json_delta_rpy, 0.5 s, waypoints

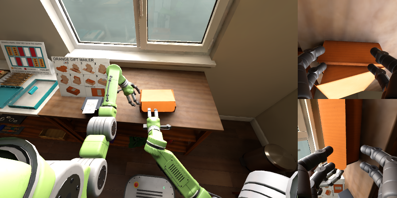R 471 19 101, 86 10 -50, -50 -6 -86, 50, tips 18 -33 146, 18 33 147, -18 33 147, -18 -33 147. L 608 139 85, 5 -41 -91, 99 13 0, 84, tips 18 50 146, 18 -50 147, -18 -50 147, -18 50 147. Base. Head 5 51. Camera 109 7 709, 63 6 -78, 9 -100 0

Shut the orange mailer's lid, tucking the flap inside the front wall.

{"right": {"position": {"x": 8.7, "y": 10.5, "z": -4.0}, "rotation": {"roll": 1.5, "pitch": -11.8, "yaw": -0.9}, "grip": 0.32, "thumb": {"thumb_x": 0.0, "thumb_y": 5.0, "thumb_z": 0.0}, "index": {"index_x": 0.0, "index_y": -4.0, "index_z": 0.0}, "middle": {"middle_x": 0.0, "middle_y": -5.0, "middle_z": 0.0}, "ring": {"ring_x": 0.0, "ring_y": 5.0, "ring_z": 0.0}}, "left": {"position": {"x": 2.1, "y": -3.8, "z": -4.9}, "rotation": {"roll": 0.0, "pitch": 0.1, "yaw": -1.7}, "grip": 0.67, "thumb": {"thumb_x": 0.0, "thumb_y": 0.3, "thumb_z": -0.1}, "index": {"index_x": 0.0, "index_y": -0.3, "index_z": 0.0}, "middle": {"middle_x": 0.0, "middle_y": -0.1, "middle_z": -0.1}, "ring": {"ring_x": 0.0, "ring_y": 0.2, "ring_z": 0.0}}, "base": {"forward": 0.1, "left": 0.0, "turn_left": 0.0}, "head": {"pan": -0.1, "tilt": 0.0}}
